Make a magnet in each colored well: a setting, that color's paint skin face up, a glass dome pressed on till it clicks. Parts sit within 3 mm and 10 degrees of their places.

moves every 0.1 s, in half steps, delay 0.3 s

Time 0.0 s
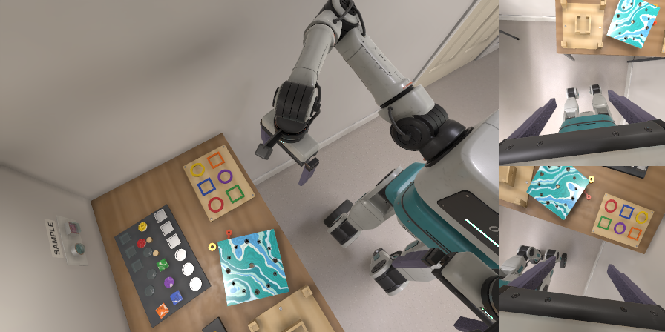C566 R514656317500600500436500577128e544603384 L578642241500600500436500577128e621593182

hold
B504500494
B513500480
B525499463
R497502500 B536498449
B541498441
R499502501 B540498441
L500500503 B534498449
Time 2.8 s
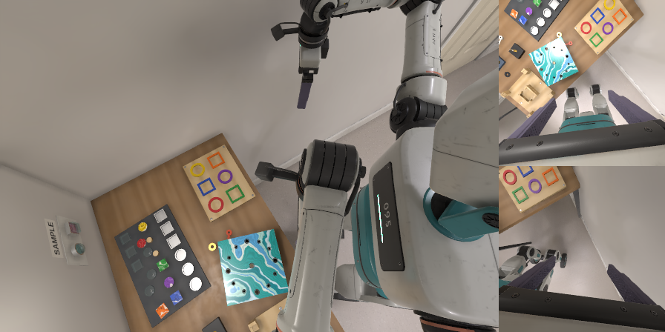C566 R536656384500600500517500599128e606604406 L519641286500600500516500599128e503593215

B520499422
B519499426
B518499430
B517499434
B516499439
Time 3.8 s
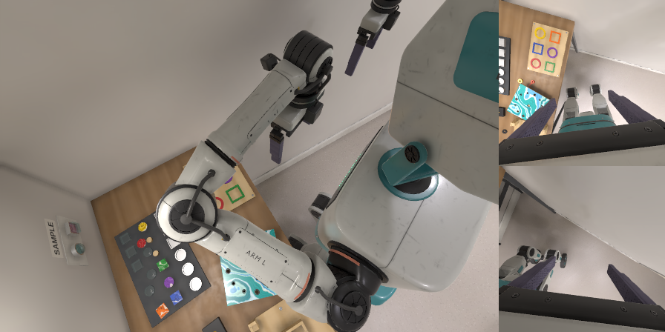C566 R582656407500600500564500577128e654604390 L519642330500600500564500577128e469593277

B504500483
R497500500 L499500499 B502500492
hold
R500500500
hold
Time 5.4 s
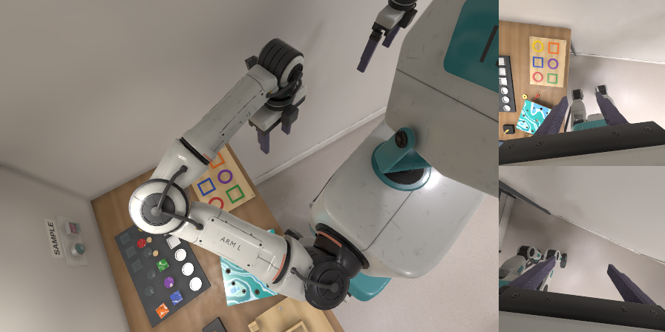C566 R590656408500600500570500571128e660604385 L503648328500600501572499569049e454599269

L409538452499504501500e482540417
L411538453499506501500e489536418
L411540453500506500500e496534422
L411542453500504500500
L412542455500504503500
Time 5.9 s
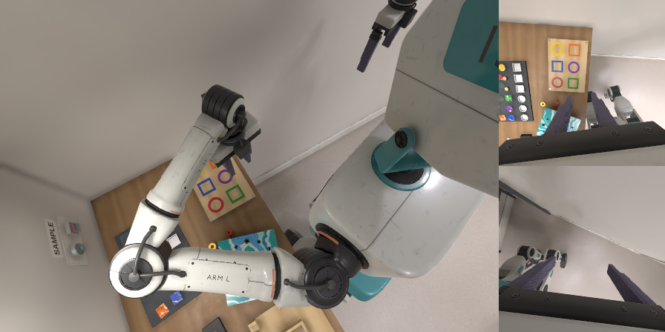C566 R590656408500600500570500571128e660604385 L478659314500600500576500565046e447612246

L412544455500506503500
L412546455499506501500
L414548456499504501500
L417550456500504503500
L417552456500506503500
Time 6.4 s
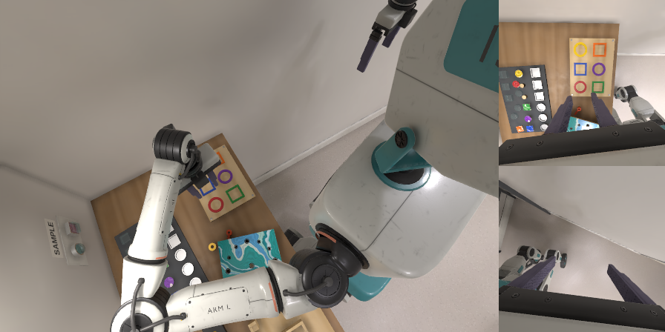C566 R590656408500600500570500571128e660604385 L454671302501600500579499561046e449621227

L418556458500506500500
L422558459500504500500
L429560463500504503500
L438558469500504503500
L453548476500504503500
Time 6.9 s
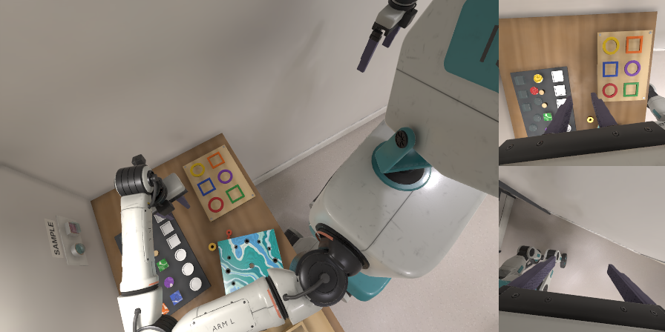C566 R590656408500600500570500571128e660604385 L431686290501600500582499558046e452627218

L470536484
L484520493
L496506499500500500500
hold
hold
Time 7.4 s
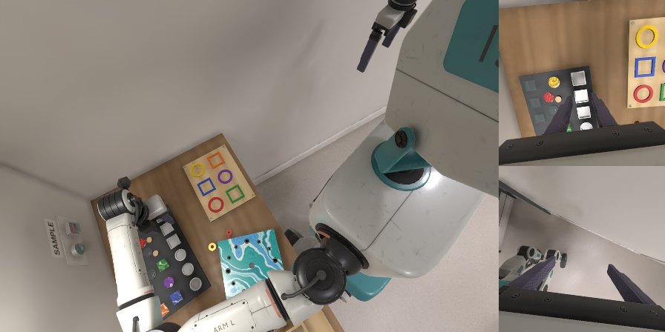C566 R590656408500600500570500571128e660604385 L418699283500600500584500555046e452630216

hold
hold
L503512500
L507524499
L507528499
L503524500
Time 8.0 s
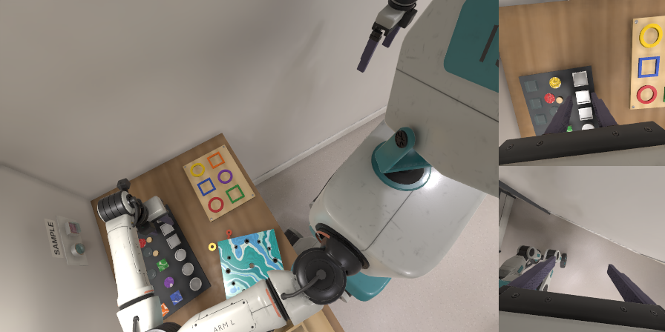C566 R590656408500600500570500571128e660604385 L418699283500600500584500555046e452630216

L500516500
hold
hold
L499500501500500500480
hold
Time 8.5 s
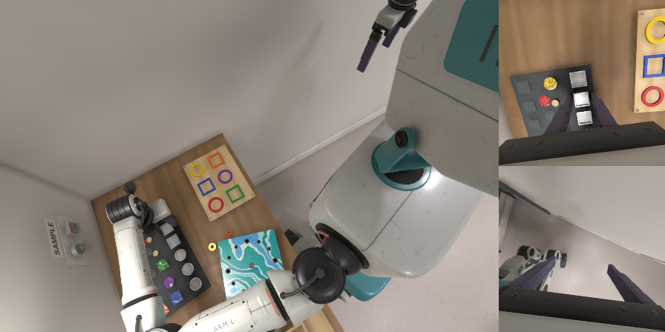C566 R590656408500600500570500571128e660604385 L419705283500600500584500555046e452631216

hold
hold
hold
hold
hold
hold
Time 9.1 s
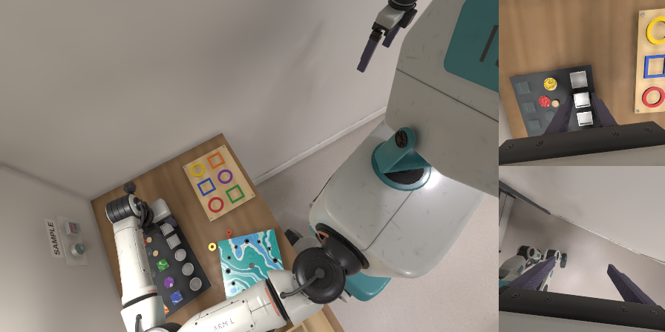C566 R590656408500600500570500571128e660604385 L418705283500600500584500555045e452631216

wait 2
L500480500
L503460503
L511448511
L521448524499502499500
L538458547499504496500
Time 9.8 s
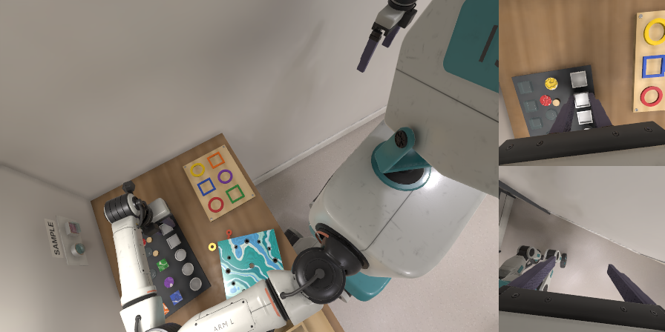C566 R590656408500600500570500571128e660604385 L419701283500600500584500555035e452630216

L554470565e482488544
L561482575499504496500e482490552
Re500500500 L565494576e482494558
L564504578501504496500
L562506576500504494500
